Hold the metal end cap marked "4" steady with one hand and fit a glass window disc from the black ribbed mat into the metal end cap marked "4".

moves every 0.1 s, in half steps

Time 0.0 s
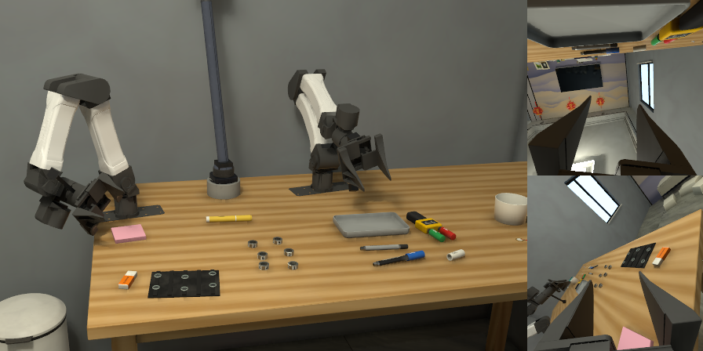C520 R414639575584513447451561438075 L575640621531519407591466524075

R500500500500500500460 L500500500500500500460
R506500498501494504460 L493500493503502508500
R512502496500484510460 L483502480507504520500
R526504491496468522477 L461504456514506544500
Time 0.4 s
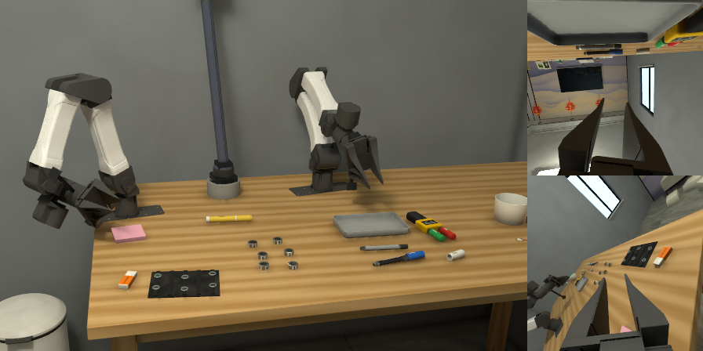C520 R415639575586517452452558434026 L573640619528524407594473522035

R543508484495450538500 L438506431523506570500
R553508477493438552500 L421508414533502587500
R554510469490436559500 L413510410539496592500
R555510460488438563500 L406510410543488595500
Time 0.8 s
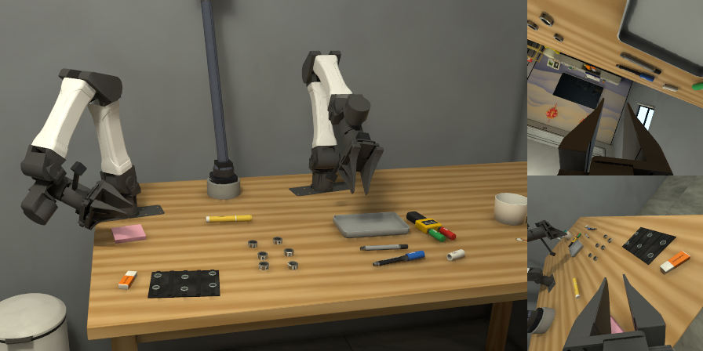C520 R425641570589544486466541415026 L559640602507552415595522521035

R558512451488442565500 L403510412546482592500
R565510439485446568500 L401508413551476589500
R572508426480452568500 L398508413556470585500
R582508419475460565500 L395506415559464578500
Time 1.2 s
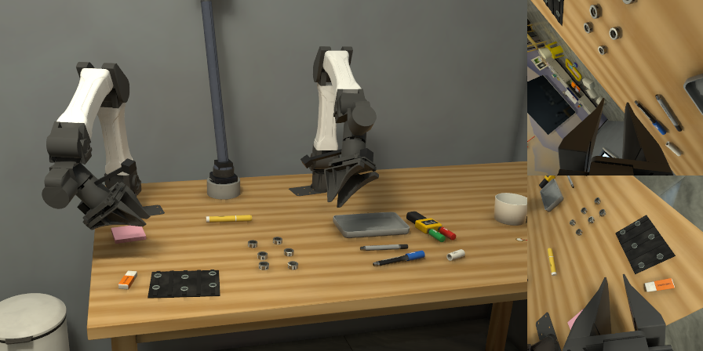C520 R438642558563578506485519403026 L540641585483574435565558549035

R589508419473466559500 L396506420561460575500
R594520425477474551500 L395512425565456569500
R594538435485480545500 L397520431570454563500
R592560444489484540500 L399540442576450554500
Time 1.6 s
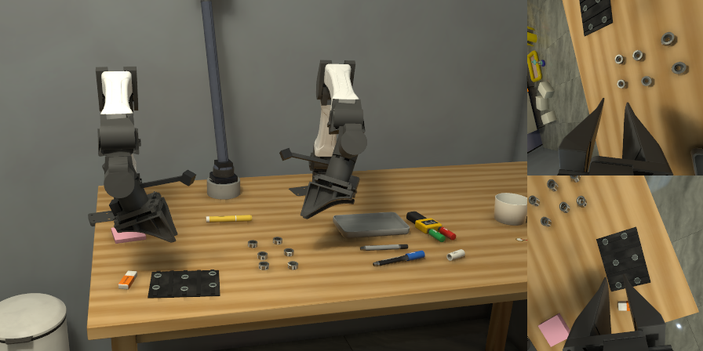C520 R455647545534594502499503400026 L521643570463584460521549585035

R589574453493486535500 L403564454580450546500
R579576466495488531500 L416578469576454534500
R564566479496492525500 L434576481565462525500
R547552486497494517500 L453564489549472517500
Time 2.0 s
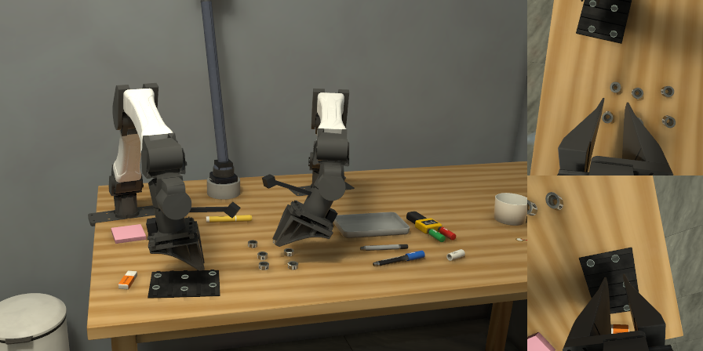C520 R469660539516599501506500400026 L507656564452587487488508599035

R531536492498496511500 L468548496536480509500
R521524495499498508500 L480532500523488505500
R512512496 L488518501
L493508500507498503500
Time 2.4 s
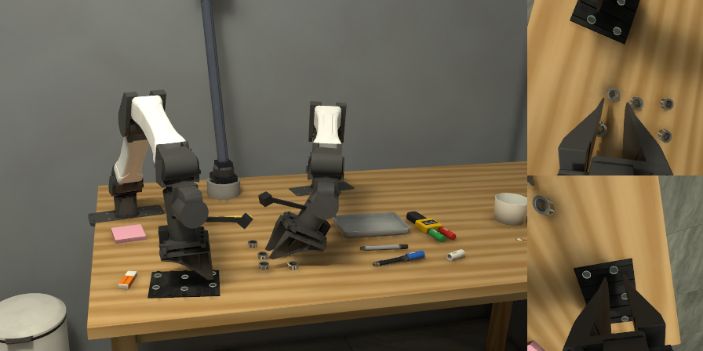C520 R473664538512599500508499400026 L503662564451587495481495598035

R502504499 L496502501504498502500
hold
hold
L498502501
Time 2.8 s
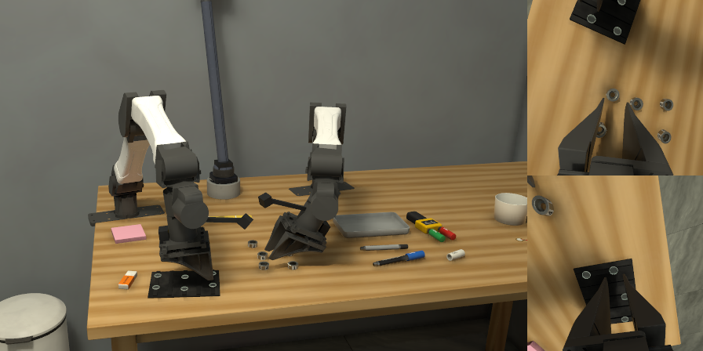C520 R473664538512599501508500400026 L503662564451587496480494598035

hold
hold
hold
R501504502500502500500 L496502498498502501500
R502506503500502497500 L495506496497504502500
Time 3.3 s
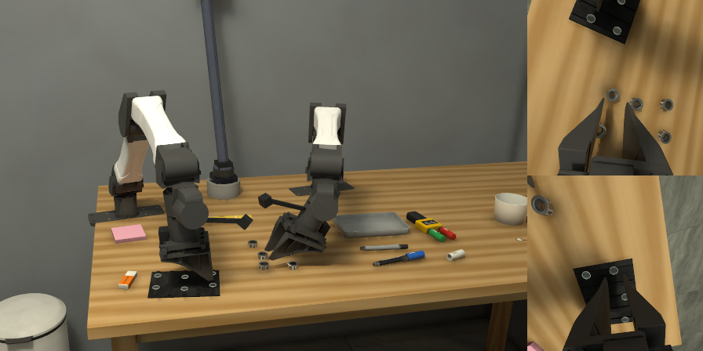C520 R473664538512599501507500400026 L503662564450587496481494598035

R503512505502504496500 L494514495493506505500
R505516504 L494522495495506506500
R503520500499504496500 L495526496496504505500
R502522499 L499526498496504505500
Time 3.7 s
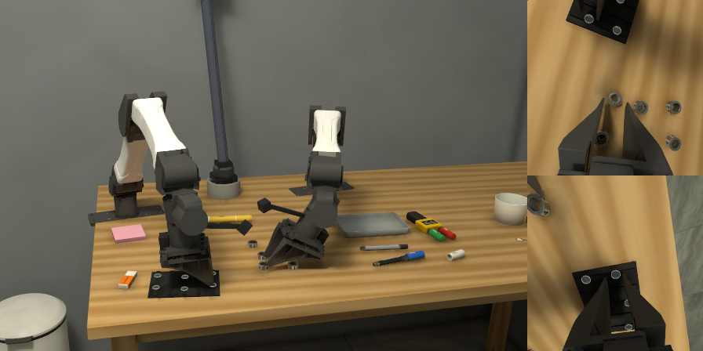C520 R473668539514599501506500400026 L503666563448585495483496599035

R502516499500504497500 L502520499
R500508497 L500514500
hold
hold
hold
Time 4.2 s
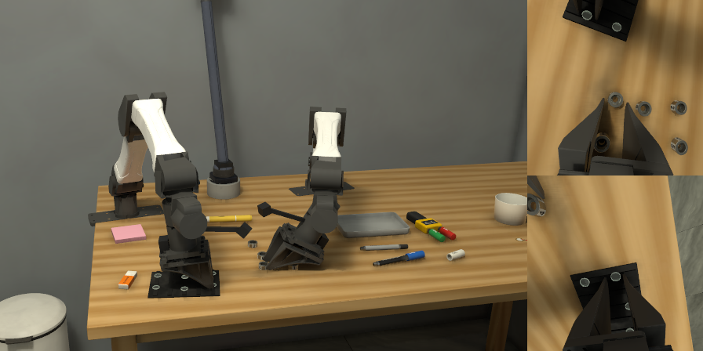C520 R473669539515599501505501400026 L503668563447585494484497599035

R502504499500500500497 L500502500500500503497
hold
R500504497499502498497 L499502498
L499502498500502500497
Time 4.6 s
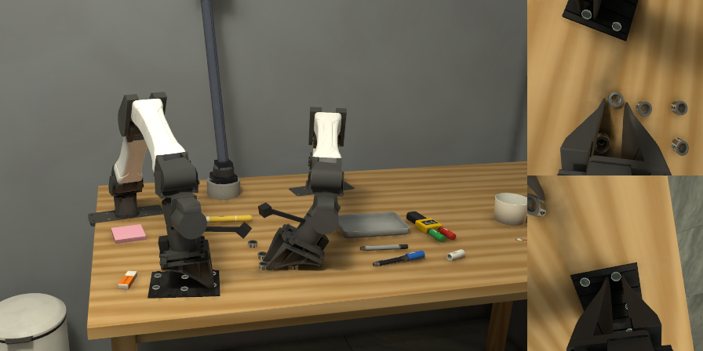C520 R473669539515599501505501400020 L503669563447584494484497599029

R500506497500500500497
L500502500500500500497
R499506496498500501497
L501502502500500500497
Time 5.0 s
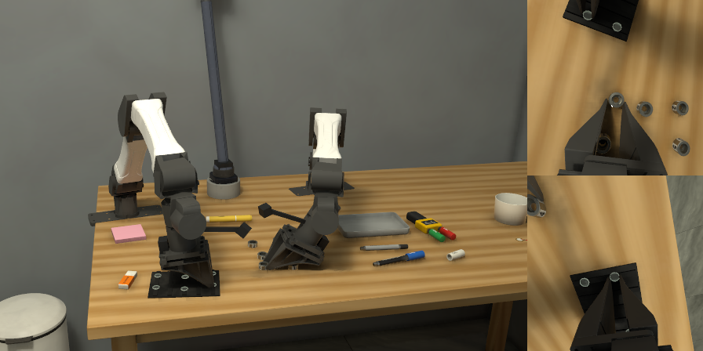C520 R473669539516599501505501400015 L503669563447584494485497599023

R499506498500500500497
L501502502500500500497
hold
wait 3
R500496500500502500500
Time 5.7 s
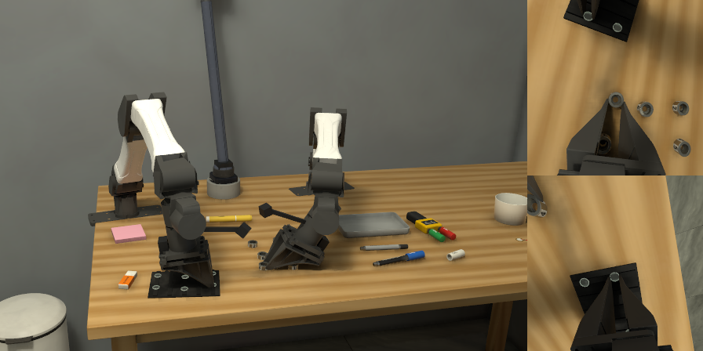C520 R473669539516599501505501400014 L503669563446584494485498599023

R500484500
R501474504502500499500
R507466513499494498500
R520468542493474493500
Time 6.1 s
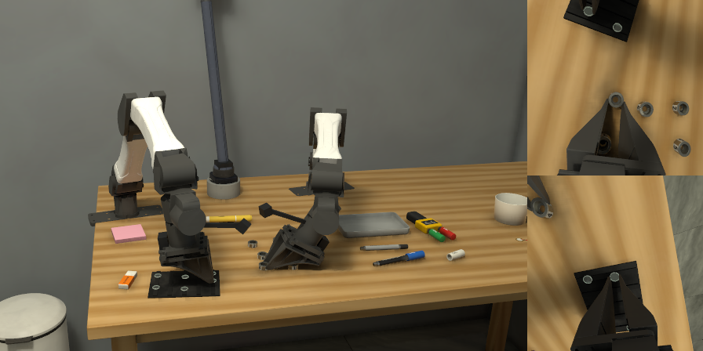C520 R474666540516599502505501400014 L503669563446584494485498599023

R531474571488450487500
R544482592487436482500
R554486589487436482500
R575494564490454485500
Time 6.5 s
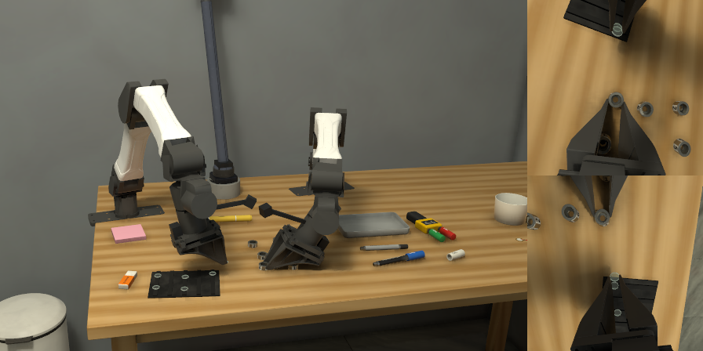C520 R481662555525597502539492408014 L503669563446584494485498599023

R589504535496476491500
R586510517498490497500
R570512509
R551512505
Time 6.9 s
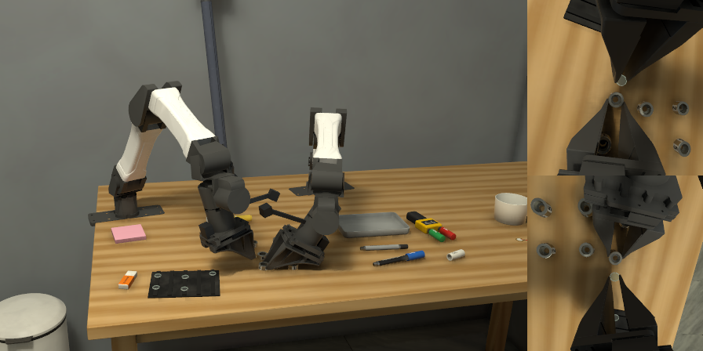C520 R496663560528596502549488414014 L503669563446584494485498599023

R533512506
R520510503
R510506500
R504504499
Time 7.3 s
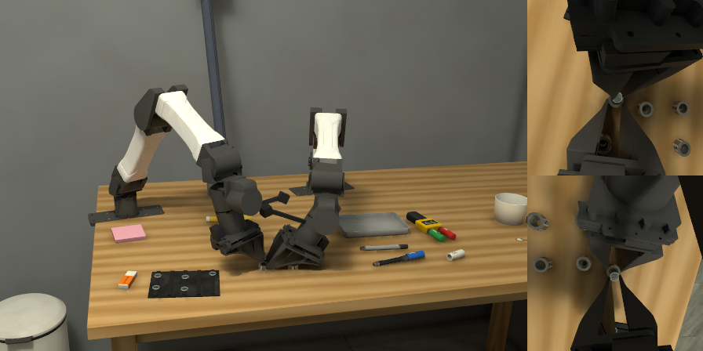C520 R501665561528596503549488414014 L503669563446584494485497599023

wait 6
R502506499
R504510502
R504510502
R504510502
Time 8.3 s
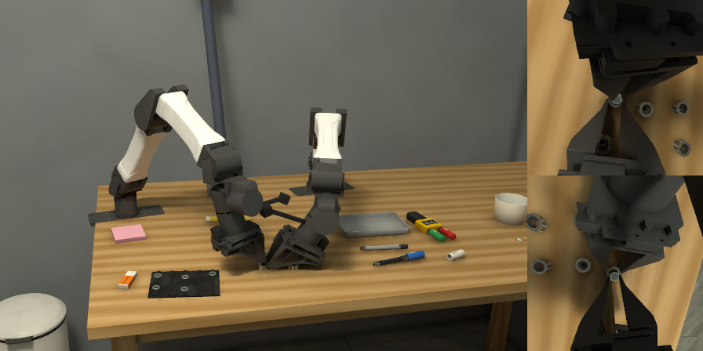C520 R501666561528596503549488414014 L503669563446584494485497599023

R503510500
R500510500
R499510498
R500510497
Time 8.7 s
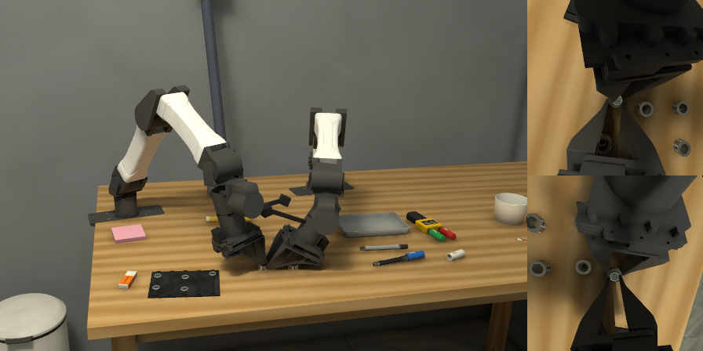C520 R501667562528596503549488414014 L503669563446584494485497599023

hold
hold
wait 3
R500504497500502503504
hold
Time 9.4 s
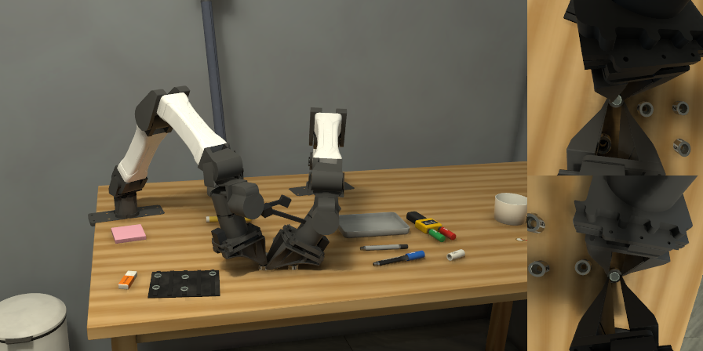C520 R501667561528596503549488414018 L503669563446584494485497599023

hold
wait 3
R492494496500500500500
R484484494 L501500502502500499511
R470468497500498500500
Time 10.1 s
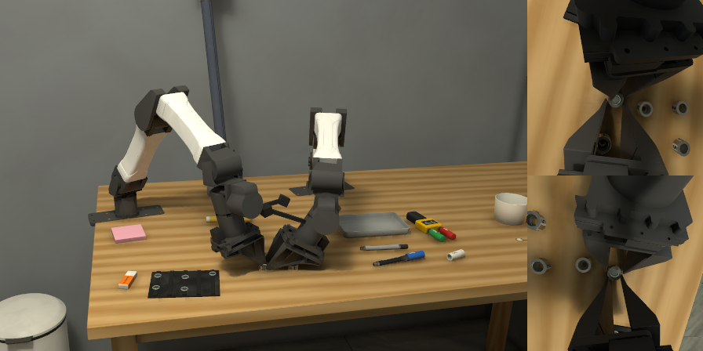C520 R500666561527596503549488414018 L502668563446584494485497599034

R457456494502498499532
R444452494
R435454492 L503502500
R431456493 L506494501
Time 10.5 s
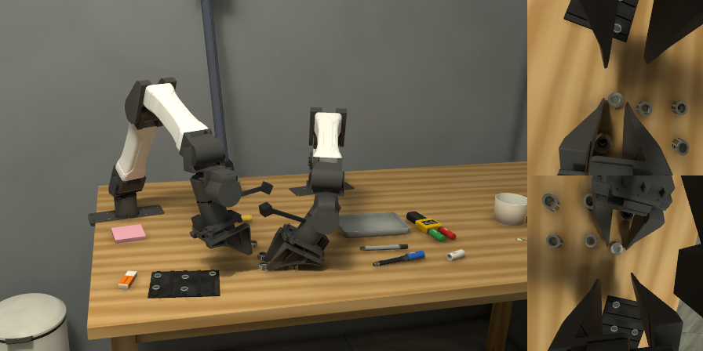C520 R489658559528596503549489414050 L503668563446584494485497599034

R432458495 L510482503
R438464495 L523466508
R448470496 L534450513499500498516
R462476498 L543442519
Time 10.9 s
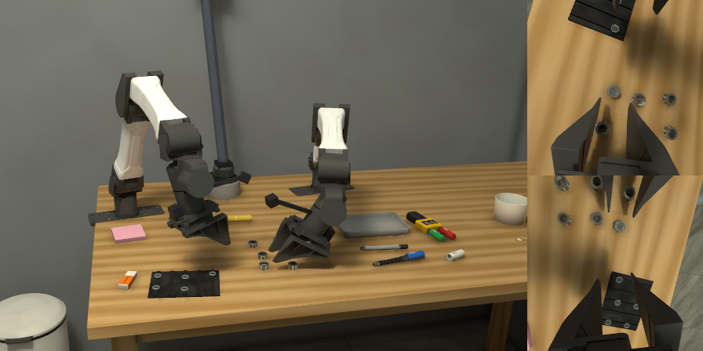C520 R478651557528596503549489414050 L507661564446584494484497599050

R474484499 L546444523
R486490500 L543450526
L536456523
L527468517
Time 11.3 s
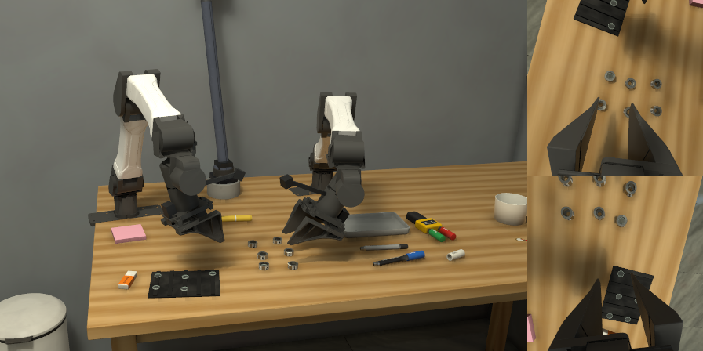C520 R475650557527596503549489414050 L515653568447585494484497599050

L519478513
hold
hold
hold
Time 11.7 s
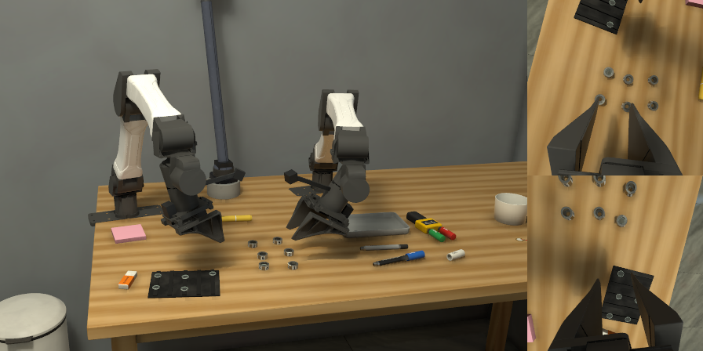C520 R475650557527596503549489414050 L517651569447585494484497599050

hold
hold
hold
hold
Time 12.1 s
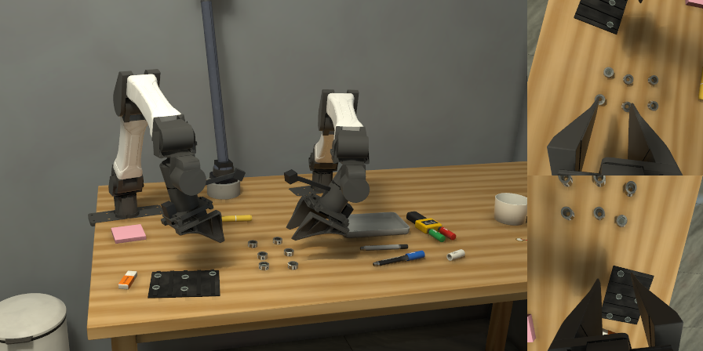C520 R475650557527596503549489414050 L517651569447585494484497599050

hold
hold
hold
hold
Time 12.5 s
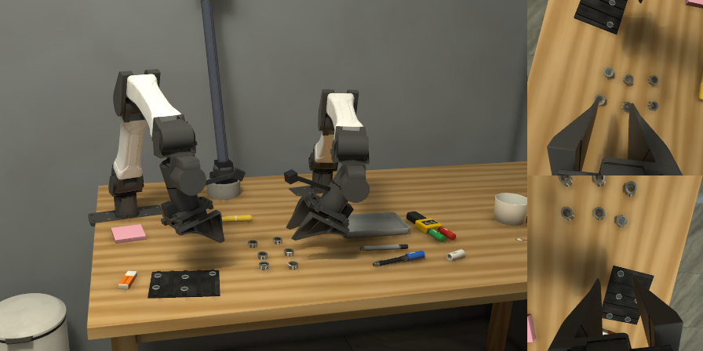C520 R475650557527596503549489414050 L517651569447585494484497599050

done
